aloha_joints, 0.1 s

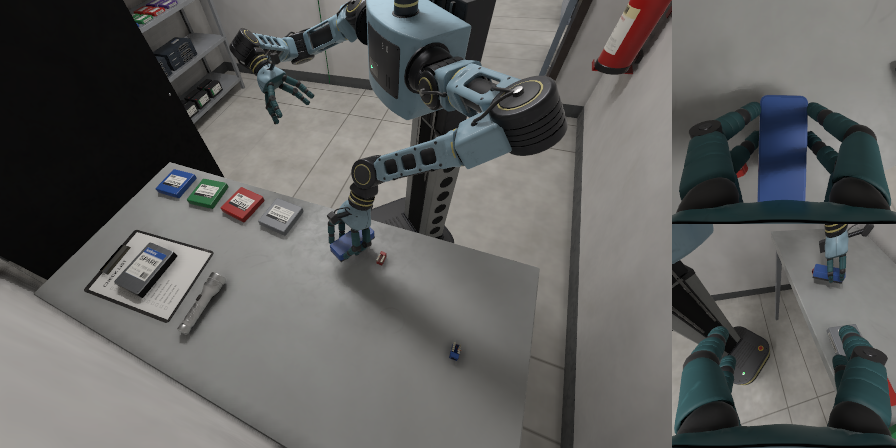R joints 55 40 -42 106 113 -91 30, 390 -49 227, -33 70 -63, 87 49 9, 112, tips 19 -66 131, 19 66 131, -19 66 131, -19 -66 131. L joints -2 110 -24 137 -127 49 -8, 402 373 65, 44 14 -89, 31 -95 0, 45, tips 19 30 131, 19 -31 131, -19 -31 131, -19 30 131. Torso joints 715. Camera 497 807 753, -11 -59 -80, -93 34 -12
[-0.035, 1.920, -0.417, 2.382, -2.217, 0.856, -0.142, 0.40, 0.019, 0.030, 0.131, 0.019, -0.031, 0.131, -0.019, -0.031, 0.131, -0.019, 0.030, 0.131, 0.952, 0.690, -0.724, 1.856, 1.978, -1.586, 0.530, 1.00, 0.019, -0.066, 0.131, 0.019, 0.066, 0.131, -0.019, 0.066, 0.131, -0.019, -0.066, 0.131, 0.715]

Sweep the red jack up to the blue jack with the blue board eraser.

[0.009, 1.973, -0.489, 2.392, -2.213, 0.779, -0.172, 0.26, 0.019, 0.020, 0.129, 0.019, -0.014, 0.127, -0.019, -0.015, 0.128, -0.019, 0.015, 0.127, 0.954, 0.688, -0.725, 1.857, 1.978, -1.587, 0.531, 1.00, 0.019, -0.066, 0.131, 0.019, 0.066, 0.131, -0.019, 0.066, 0.131, -0.019, -0.066, 0.131, 0.714]
